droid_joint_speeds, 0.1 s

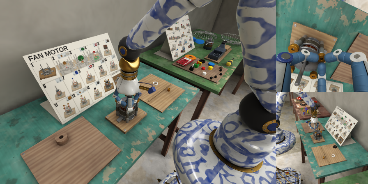R joints -39 24 -18 117 11 40 -76, 425 164 101, 0 0 -100, -2 100 0, 13, tips 0 -16 132, 13 7 132, -12 6 132. Torso joints 511. Base. Camera 65 449 542, 58 -54 -62, -63 -77 8

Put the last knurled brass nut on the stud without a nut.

[0.00, 0.00, 0.01, 0.00, -0.01, 0.00, 0.01, 1.00, 0.000, 0.000, 0.000, 0.000, 0.000, 0.000, 0.000, 0.000, 0.000, 0.000, 0.000, 0.000, 0.00]
